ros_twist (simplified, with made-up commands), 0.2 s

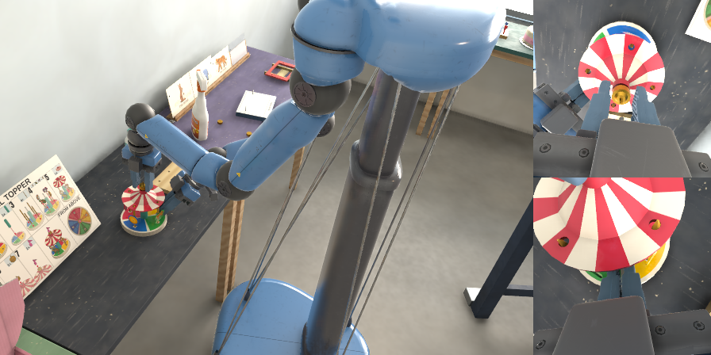R 441 -60 34, 63 32 -70, 45 -89 0, 6. L 491 -35 141, 0 0 -100, 97 -23 0, 29. Base. Camera 162 1113 1141, -1 -78 -62, -99 -8 12

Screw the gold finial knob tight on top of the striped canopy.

right_twist: {linear: {x: 0.000, y: 0.000, z: 0.000}, angular: {x: 0.00, y: 0.00, z: 0.00}}
right_gripper: {position: 0.008}
left_twist: {linear: {x: 0.000, y: 0.000, z: 0.000}, angular: {x: 0.00, y: 0.00, z: 2.10}}
left_gripper: {position: 0.029}
cmd_vel: {linear: {x: 0.000, y: 0.000}, angular: {z: 0.00}}
